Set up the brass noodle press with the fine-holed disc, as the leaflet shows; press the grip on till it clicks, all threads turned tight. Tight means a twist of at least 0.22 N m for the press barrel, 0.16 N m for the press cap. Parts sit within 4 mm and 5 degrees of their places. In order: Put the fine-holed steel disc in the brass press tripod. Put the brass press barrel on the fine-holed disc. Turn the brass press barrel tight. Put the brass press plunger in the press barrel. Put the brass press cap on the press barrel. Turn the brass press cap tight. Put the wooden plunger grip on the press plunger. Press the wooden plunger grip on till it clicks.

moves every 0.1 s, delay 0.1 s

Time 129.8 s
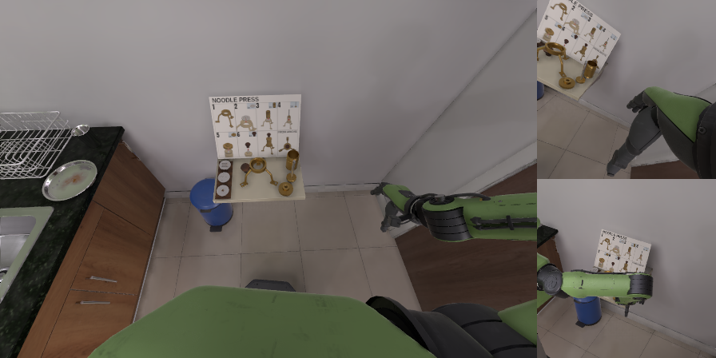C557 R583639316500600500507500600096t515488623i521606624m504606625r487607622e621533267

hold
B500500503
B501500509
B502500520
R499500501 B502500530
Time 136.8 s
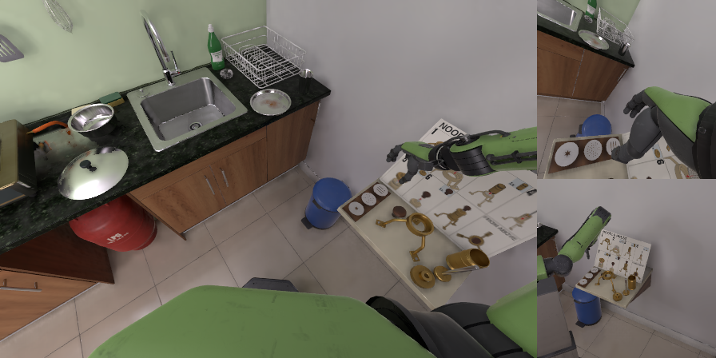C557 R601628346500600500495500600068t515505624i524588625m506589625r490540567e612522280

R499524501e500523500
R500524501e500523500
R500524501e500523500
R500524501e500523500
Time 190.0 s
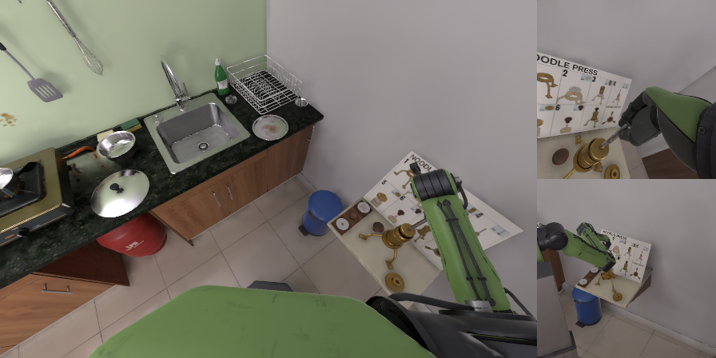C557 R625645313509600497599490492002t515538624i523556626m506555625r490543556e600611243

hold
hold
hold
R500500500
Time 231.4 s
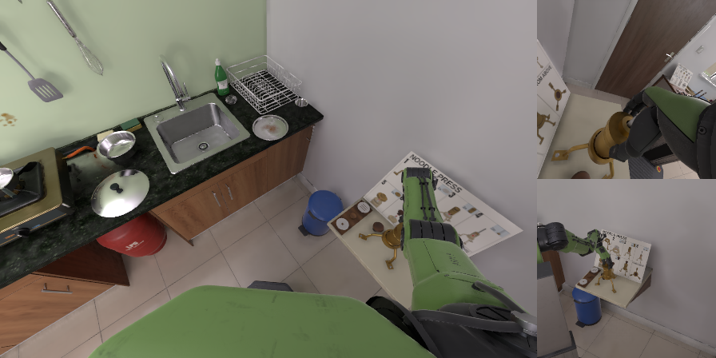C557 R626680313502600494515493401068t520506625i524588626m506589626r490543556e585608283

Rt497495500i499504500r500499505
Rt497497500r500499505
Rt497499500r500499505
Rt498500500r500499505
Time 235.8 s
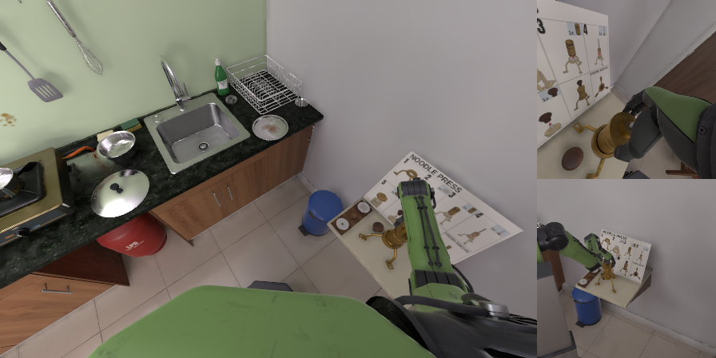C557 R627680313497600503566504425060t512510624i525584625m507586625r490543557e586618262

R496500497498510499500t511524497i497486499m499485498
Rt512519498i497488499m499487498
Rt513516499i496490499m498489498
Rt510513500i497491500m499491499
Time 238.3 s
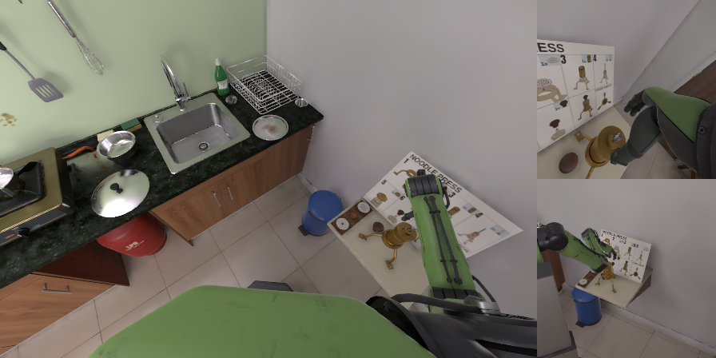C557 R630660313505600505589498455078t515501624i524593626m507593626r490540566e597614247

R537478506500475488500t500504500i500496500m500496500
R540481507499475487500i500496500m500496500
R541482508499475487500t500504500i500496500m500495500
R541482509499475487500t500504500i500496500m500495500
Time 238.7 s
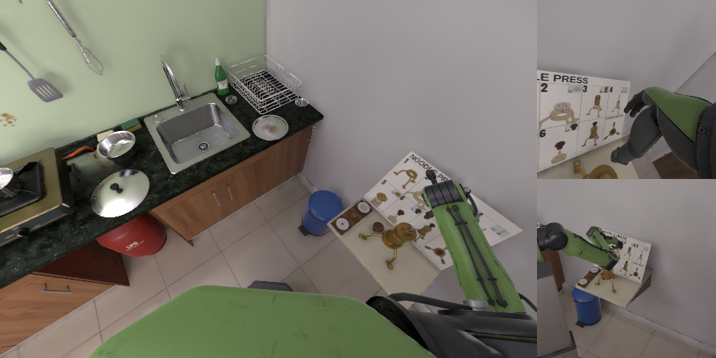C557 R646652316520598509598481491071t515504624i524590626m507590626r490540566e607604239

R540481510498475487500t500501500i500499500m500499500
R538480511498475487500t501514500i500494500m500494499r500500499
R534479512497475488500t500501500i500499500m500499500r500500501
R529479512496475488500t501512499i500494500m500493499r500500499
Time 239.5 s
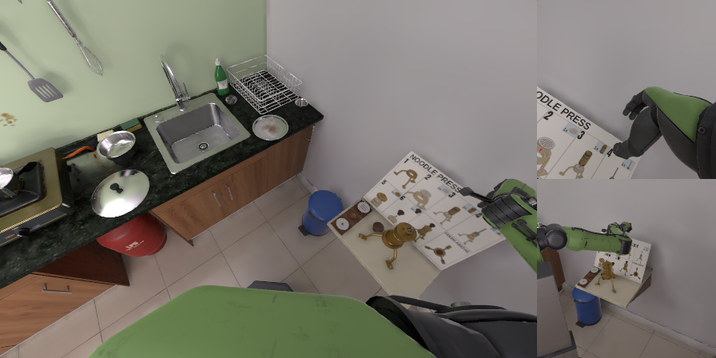C557 R673634327540589523567455559060t515510625i524585626m507585625r490540566e623576233

R505479514493475491500
R502479515493474492500
R498481514493474492500
R494482513492474493500
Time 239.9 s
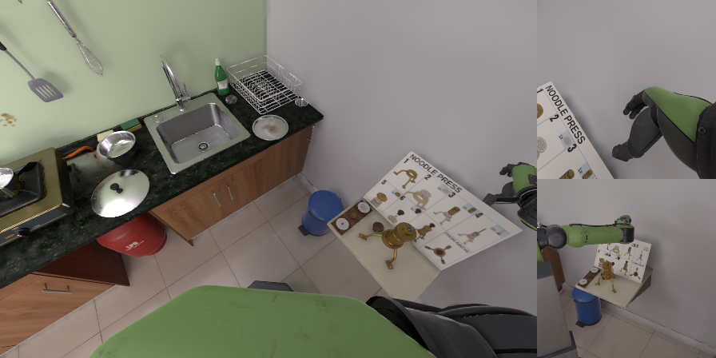C557 R675626333542586529534455583062t515509625i524585626m507585625r490540566e626563235

R490483511492474494500
R487484510491474494500
R484485509491474494500
R482485508491474495500
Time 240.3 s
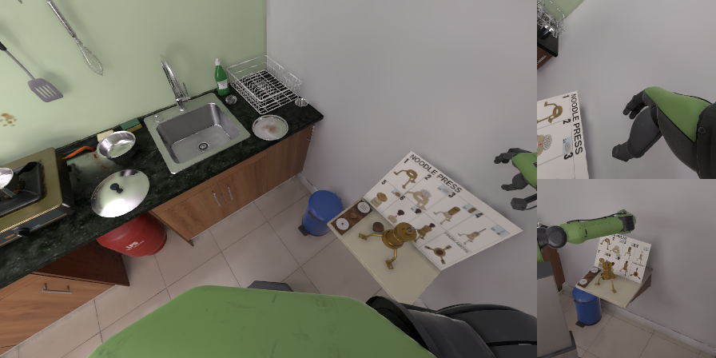C557 R670619338538586534496465594062t515509625i524585626m507585625r490540566e627551241

R480486506491474496500
R478487504490474497500
R476487502489474498500
R474487501489474498500
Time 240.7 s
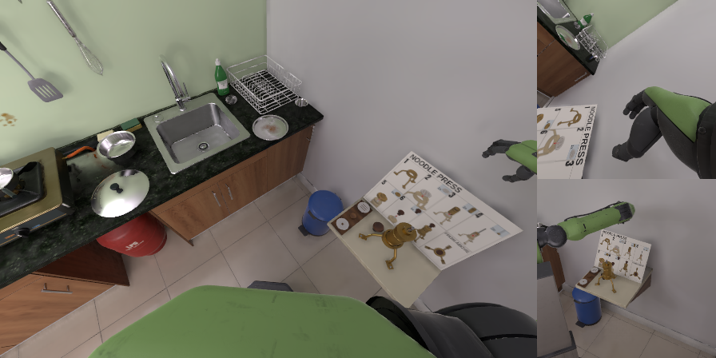C557 R662613340530589535459479589062t515508625i524585626m507585625r490540566e626540249

R473488500489474499500
R472488498489474499500
R471488496489474500500
R471488494488475501500
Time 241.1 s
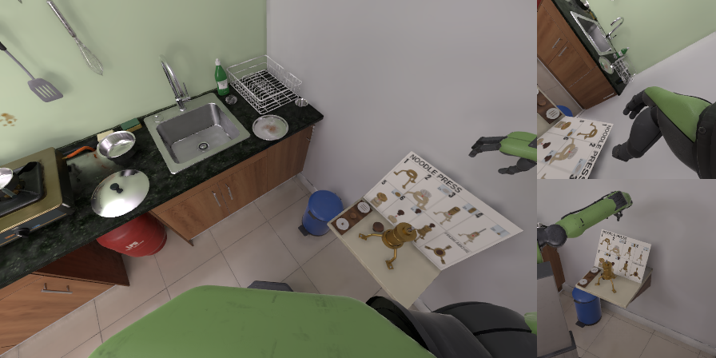C557 R650609340520593530428493569062t515508625i524585626m507585625r490540566e623532259

R470487493487475502500
R470486492487475503500
R470485491487475503500
R470485490487476504500
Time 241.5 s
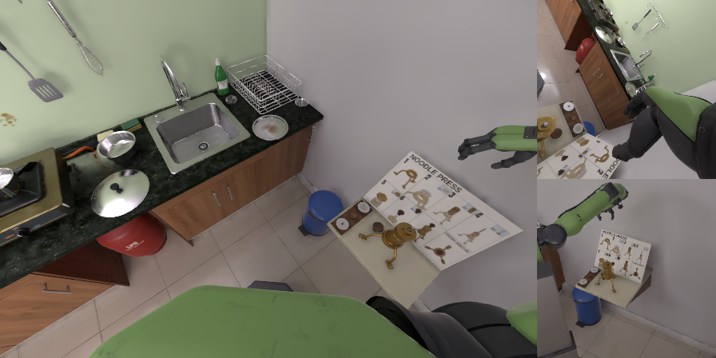C557 R638603336508598518408500539062t515508625i524585626m507585625r490540566e618526270

R473486490488478504500
R477488491490482504500
R483490493492487504500
R488492495494491503500
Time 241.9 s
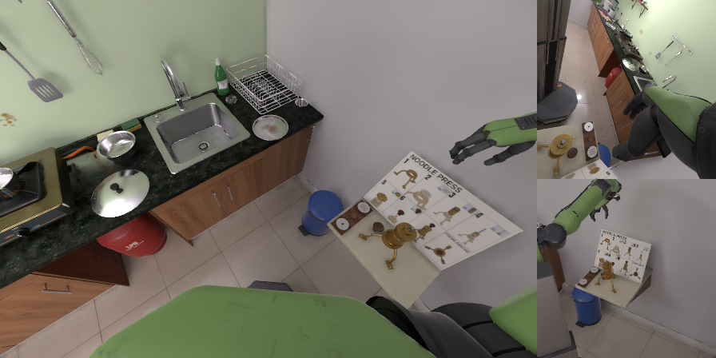C557 R627598332499600504401499511062t515508625i524585626m507585625r490540566e613523279

R493496497496495501500
hold
hold
R500499499500500500500
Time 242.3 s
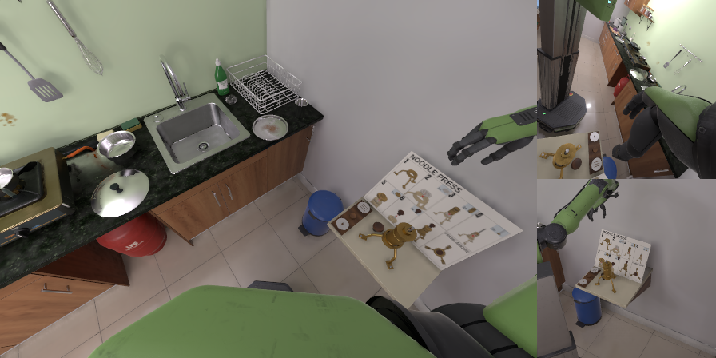C557 R624597331497600499400498504062t515508625i524585626m507585625r490540566e612523281

R500500499
R500503500e500504500
R500507500e500508500
R500511500e500511500
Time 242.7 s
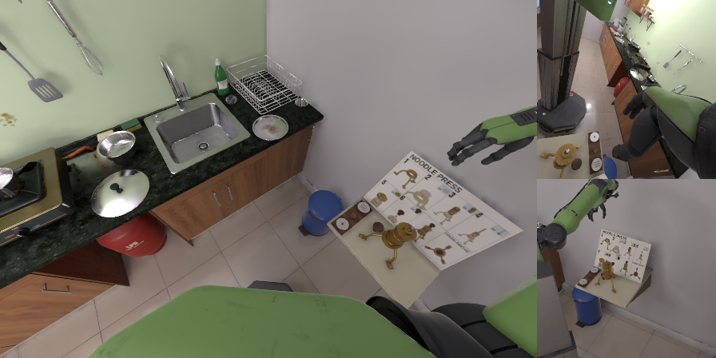C557 R625597331497600499400497504062t515508625i524585626m507585625r490540566e612524281

R500513500e500514500
R499517500e500517500
R499520500e500520500
R500522500e500521500
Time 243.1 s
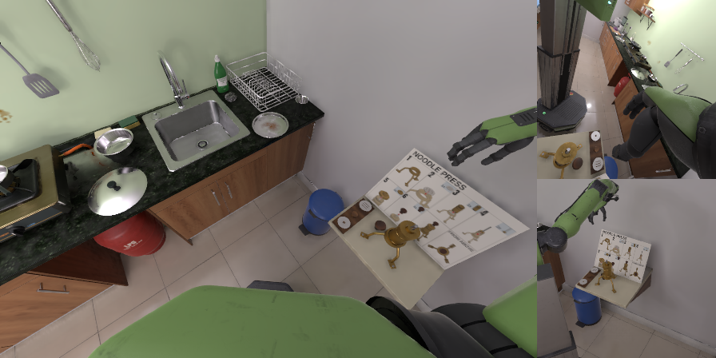C557 R624597331497600499400497504062t515508625i524585626m507585625r490540566e612524281

R500525500e500522500
R500524500e500522500
R500523500e500522500
R500522500e500522500
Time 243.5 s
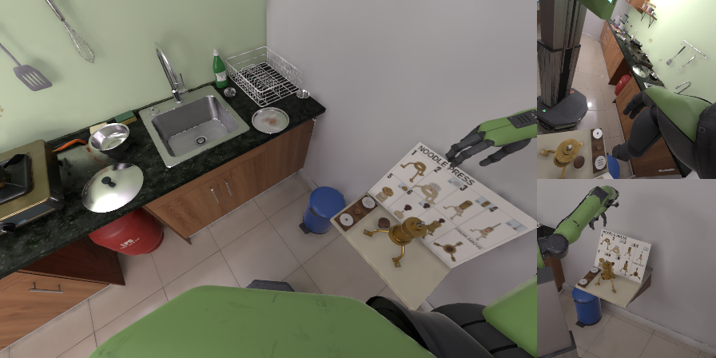C557 R625598331498600499400498504062t515508625i524585626m507585625r490540566e612525281

R499522500e500522500
R499523501e500522500
R500522501e500522500
R500522500e500523500
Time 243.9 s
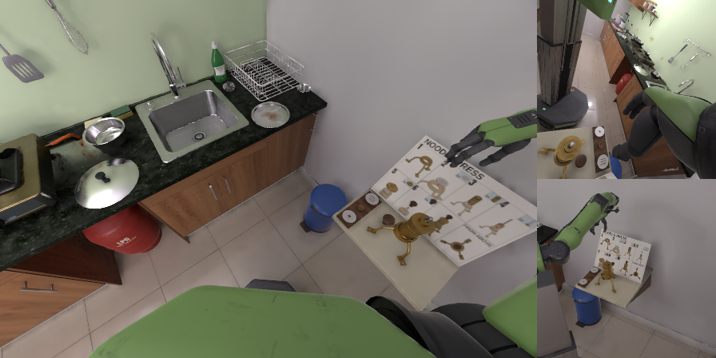C557 R624598331498600499400498504062t515508625i524585626m507585625r490540566e612525281

R500522500e500523500
R500525500e500523500
R500523500e500523500
R500523500e500523500
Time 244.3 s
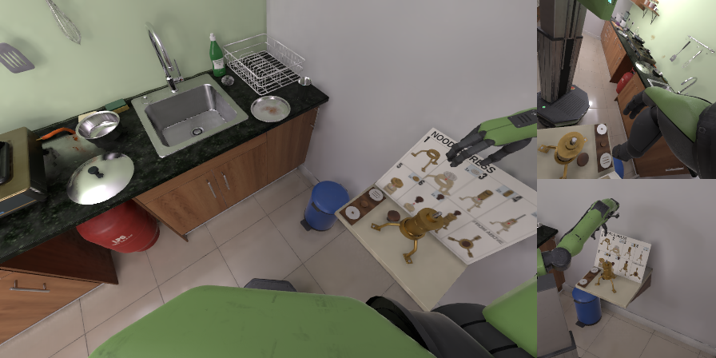C557 R625598331498600499400498504062t515508625i524585626m507585625r490540566e612525281

R500523501e500523500
R499524500e500523500
R499523500e500522500
R500523500e500522500
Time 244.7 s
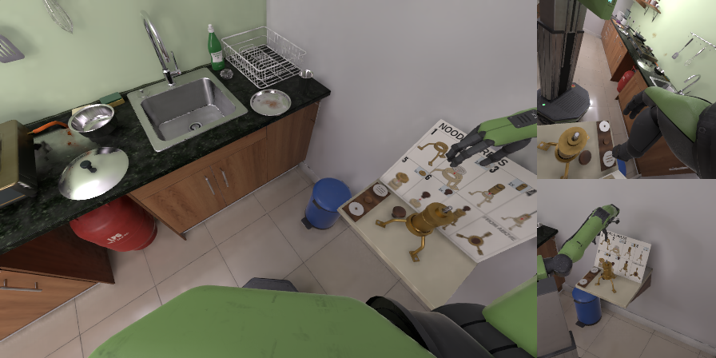C557 R624598331498600499400498504062t515508625i524585626m507585625r490540566e612525281

R500522500e500522500
R500523500e500522500
R500521501e500522500
R500522500e500522500
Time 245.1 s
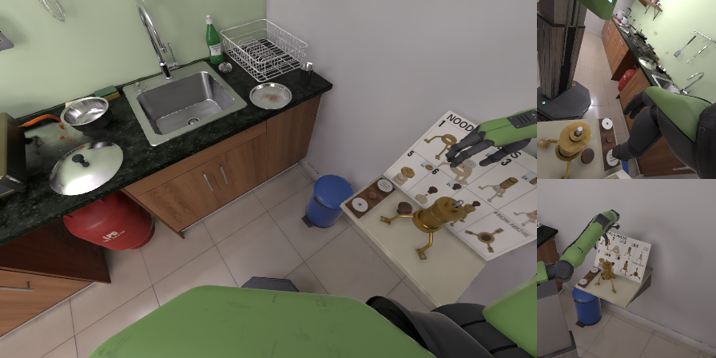C557 R625598331498600499400498504062t515508625i524585626m507585625r490540566e612525281

R500521500e500522500
R500522500e500522500
R500523501e500522500
R499523501e500523500
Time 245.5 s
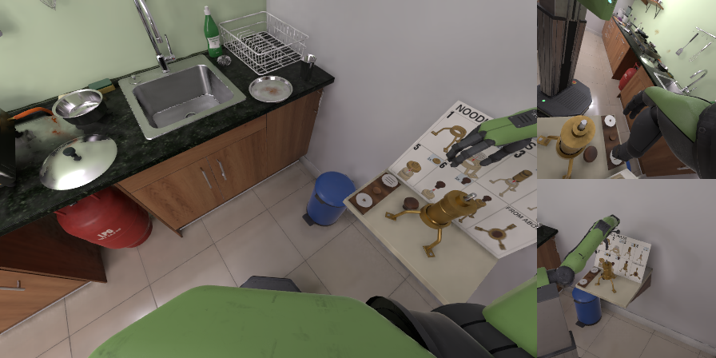C557 R625598331498600499400498504062t515508625i524585626m507585625r490540566e612525281

R499524500e500523500
R500523500e500523500
R500523500e500523500
R500523500e500523500
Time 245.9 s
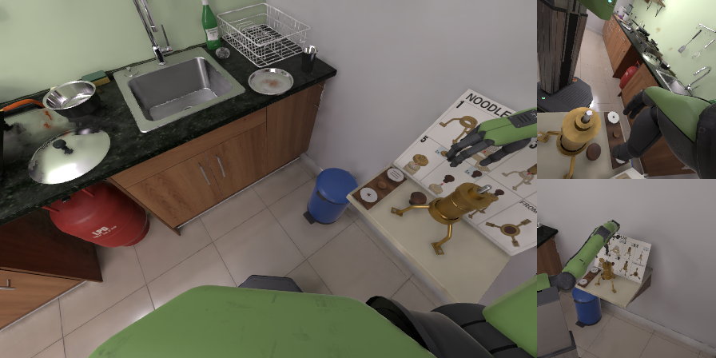C557 R625598331498600499400498504062t515508625i524585626m507585625r490540566e612525281

R500523500e500523500
R500523500e500523500
R500524500e500523500
R500524500e500523500
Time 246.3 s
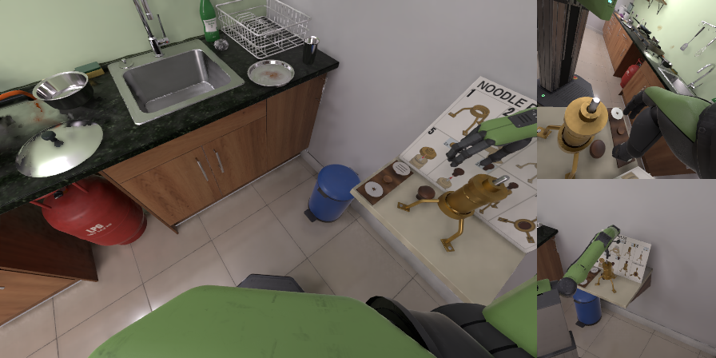C557 R625598331498600499400498504062t515508625i524585626m507585625r490540566e612525281

R500524500e500523500
R500522500e500522500
R499519500e500521500
R499515501e500519500
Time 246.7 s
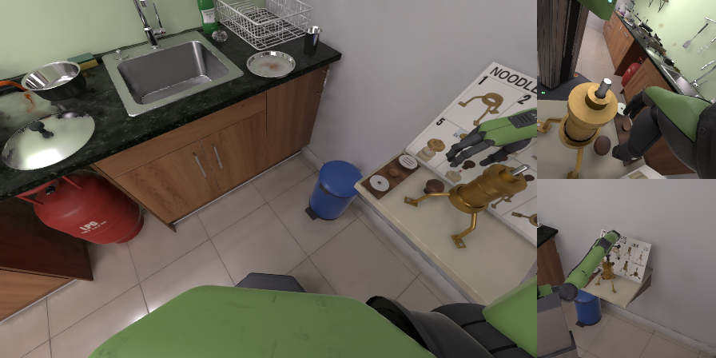C557 R625598331498600499400498504062t515508625i524585626m507585625r490540566e612524281

R500512500e500515500
R500508500e500510500
R500505500e500505500
hold
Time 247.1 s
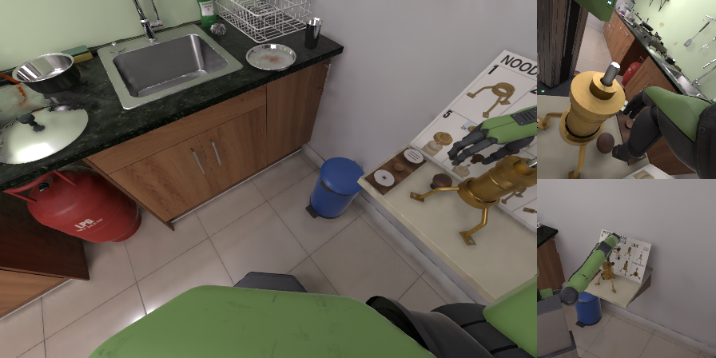C557 R625596331497600499400497504062t515508625i524585626m507585625r490540566e612523281

hold
hold
R499504500e500504500
R499511500e500511500
R500519500e500519500
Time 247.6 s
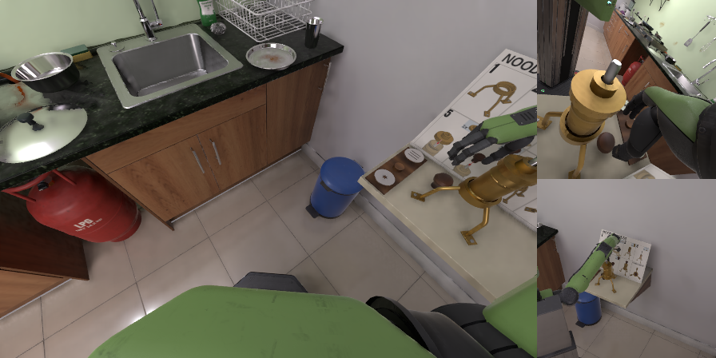C557 R624597331497600499400497504062t515508625i524585626m507585625r490540566e612524281

R500524500e500523500
R500526500e500524500
R500523500e500523500
R500517500e500519500
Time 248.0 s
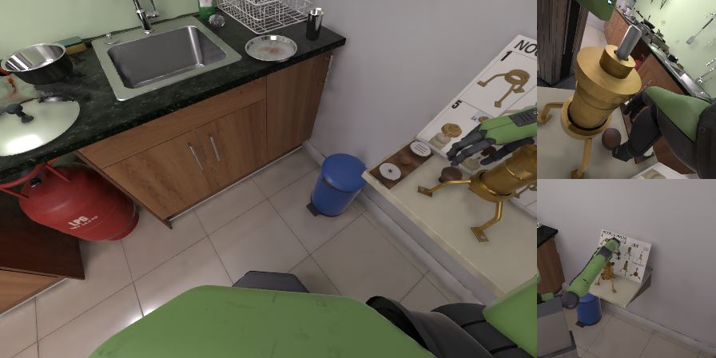C557 R624597331498600499400498504062t515508625i524585626m507585625r490540566e612524281

Re500510500
hold
hold
hold
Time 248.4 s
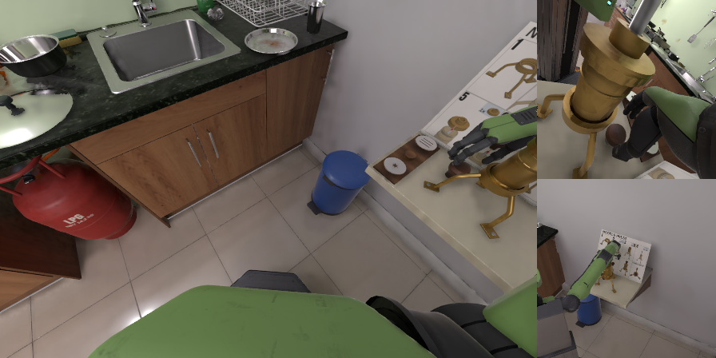C557 R625596331497600499400497504062t515508625i524585626m507585625r490540566e612523281

hold
R500508500500502500500t500504500i500496500m500496500
R500515499501504499500i500498500m500498500r500500499
R500518499501505499500t500503500i500498500m500497500r500499500
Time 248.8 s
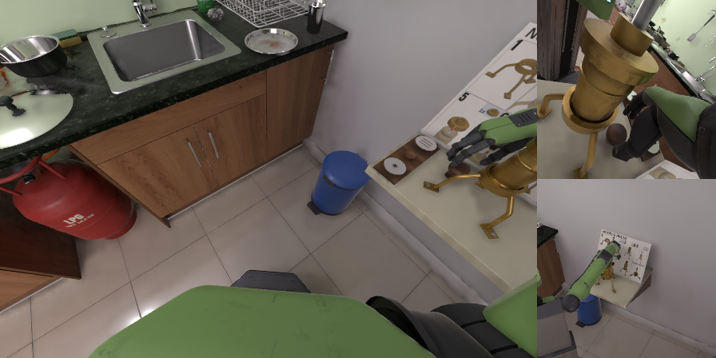C557 R625599331498600499400498507057t515511625i524583626m506583625r490540566e612524281

R500516500501506499500t500503500i500499500m500498500r500500499
R499513501500505499500t500507499i500496499m500496499r500500498
R499509501500504499500t500502500i500499500m500499500r500501500
R500506500t500498500r500500501
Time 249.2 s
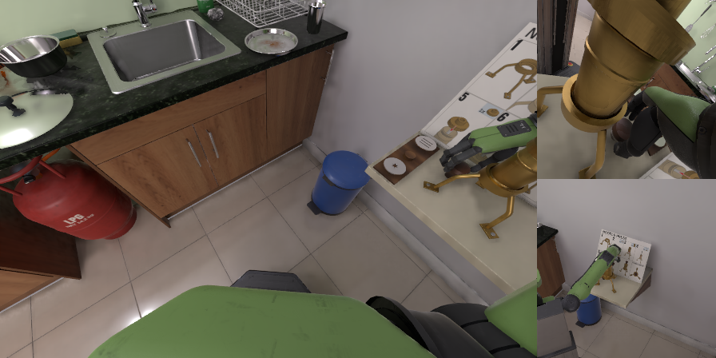C557 R624605331500600500401500514049t515516624i524580625m506580625r490540565e614525279

hold
hold
Rt500504500i500496500m500496500
Rt500505500i500495500m500495500
Rt500505500i500495500m500495500
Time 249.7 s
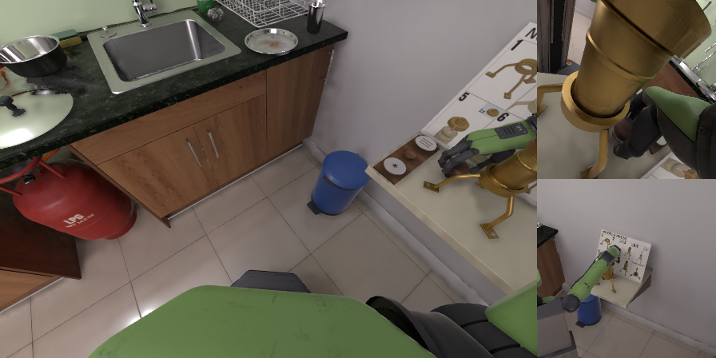C557 R625606331500600500401500515050t515514624i524580626m506579625r490540566e614525279

Rt500504500i500495500m500495500
Rt500504500i500495500m500495500
Rt500501500i500499500m500499500
Rt500505499i500499499m500498499r500500499
